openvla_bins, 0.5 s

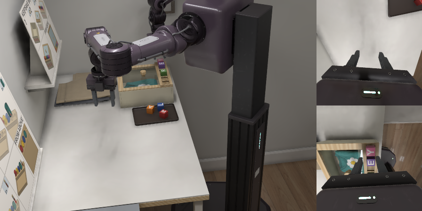R 7 -248 2204, 5 85 52, 98 -14 13, 40. L -215 -11 1758, 5 85 52, 99 2 -13, 58. Base. Camera 1096, -5 -85 -52

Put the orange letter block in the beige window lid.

118 155 80 126 93 106 93 128 128 128 128 128 128 135 128 128 128
